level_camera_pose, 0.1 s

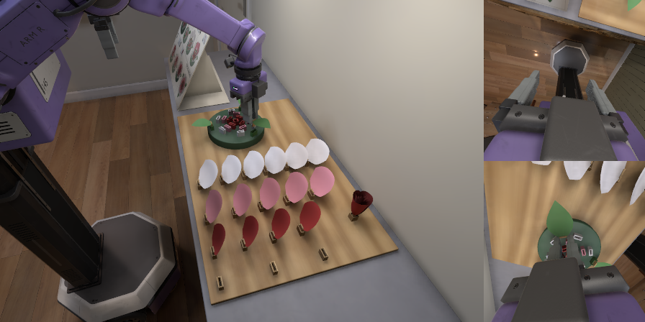R 20 459 640, 6 100 -4, -70 1 -71, 13. L -360 300 749, 0 100 0, 30 0 -95, 94. Base. Camera 557, -1 71 71, 100 1 0
R505615410506600496430501429013 L410575437500600500530500405094 B500500500

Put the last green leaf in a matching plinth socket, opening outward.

R505619410507600494430500429010
